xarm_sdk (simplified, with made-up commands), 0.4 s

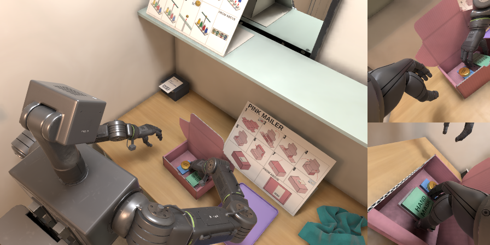R 493 -82 879, 0 0 -100, 25 97 0, 68, tips 13 -1 105, 18 79 106, 3 80 105, -11 80 102, -23 80 90. L 469 127 998, 21 -22 -95, -91 32 -27, 36, tips 12 -15 105, 18 -63 105, 3 -64 105, -10 -64 102, -23 -66 91. Base. Camera -95 -419 2052, 53 37 -77, 57 -82 0
right.set_servo_cartesian([493.0, -82.2, 878.8, -179.8, 0.0, 165.6])
right.set_gripper_position(717)
right.move_thumb(12.7, -1.4, 104.6)
right.move_index(18.0, 78.9, 105.6)
right.move_middle(3.2, 79.5, 105.2)
right.move_ring(-11.0, 79.7, 102.3)
right.move_little(-23.0, 79.9, 89.8)
left.set_servo_cartesian([469.3, 127.3, 998.5, -164.1, -7.6, -111.4])
left.set_gripper_position(376)
left.move_thumb(12.0, -15.3, 104.7)
left.move_index(18.1, -63.3, 105.4)
left.move_middle(2.9, -63.7, 105.2)
left.move_ring(-10.3, -63.9, 101.8)
left.move_little(-22.9, -65.6, 91.4)
base.move(0.0, 0.0, 0.0)

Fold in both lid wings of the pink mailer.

right.set_servo_cartesian([492.6, -84.0, 957.1, -179.8, -0.6, 164.6])
right.set_gripper_position(722)
right.move_thumb(12.9, -1.0, 104.6)
right.move_index(17.9, 79.1, 105.5)
right.move_middle(3.3, 79.8, 105.2)
right.move_ring(-10.9, 79.9, 102.2)
right.move_little(-23.0, 80.2, 89.7)
left.set_gripper_position(373)
left.move_thumb(12.1, -15.4, 104.7)
base.move(0.1, -0.1, 0.0)
